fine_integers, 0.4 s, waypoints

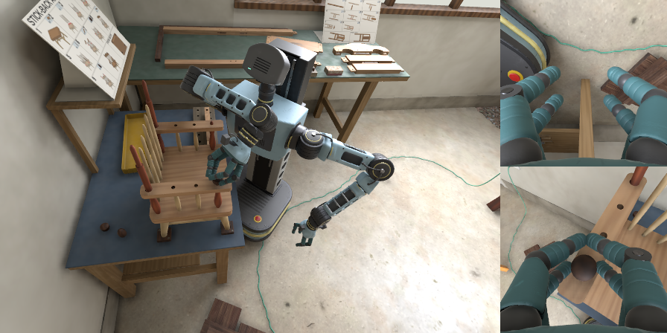R 472 90 1001, 74 -21 -64, -27 -96 0, 0, tips 19 -4 131, 19 9 130, -19 21 131, -19 -21 131. L 197 381 444, 15 -15 -98, 71 71 0, 50, tips 19 33 131, 19 -33 131, -19 -33 131, -19 33 131. Base. Camera 807 381 1595, -56 -30 -77, -56 82 9
47247,8983,100068,27180,-3758,12736,0,1859,-370,13051,1857,937,13049,-1857,2130,13099,-1857,-2089,13084,19707,38068,44370,11275,27223,-1216,4960,1857,3313,13135,1857,-3267,13128,-1857,-3272,13128,-1857,3273,13126,0,0,0

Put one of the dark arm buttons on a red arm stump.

47240,9016,99489,27185,-3753,12721,0,1859,-154,12963,1857,603,12959,-1857,1580,12950,-1857,-1576,12935,19707,38055,44381,11276,27228,-1209,4946,1857,3327,13136,1857,-3285,13132,-1857,-3285,13132,-1857,3293,13128,7,7,2
